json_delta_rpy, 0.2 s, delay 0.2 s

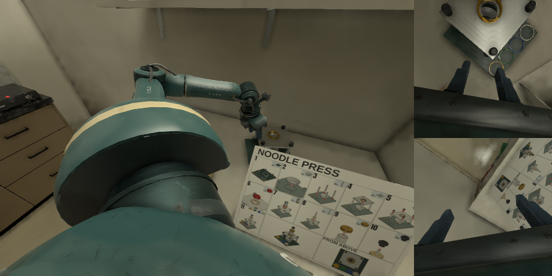R 407 -91 360, 0 0 -100, 0 100 0, 110. L 449 448 178, 38 0 -92, -1 -100 0, 45. Base. Head 66 42. Camera 63 77 589, 30 69 -66, 92 -40 0

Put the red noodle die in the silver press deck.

{"left": {"position": {"x": -44.0, "y": 16.7, "z": -3.2}, "rotation": {"roll": -0.5, "pitch": -0.3, "yaw": -3.0}, "grip": 0.52}}
